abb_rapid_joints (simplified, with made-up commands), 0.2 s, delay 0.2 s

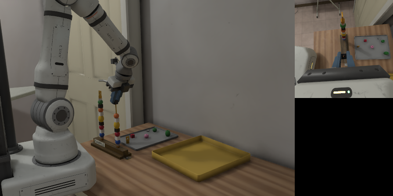R joints -16 5 132 41 49 64, 372 207 256, -12 49 -87, 97 22 0, 16. Torso joints 511. Base. Camera -159 -1109 614, 45 86 -24, 88 -47 -3
MoveAbsJ [-16.3,5.2,132.3,41.4,49.1,63.8], v10, fine, tool0;
g_MoveTo 16.1;
Set_torso [511.3];
Set_base [0.0,0.0,0.0];

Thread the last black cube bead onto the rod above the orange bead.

MoveAbsJ [-16.2,5.6,132.5,41.8,48.5,63.1], v10, fine, tool0;
g_MoveTo 12.8;
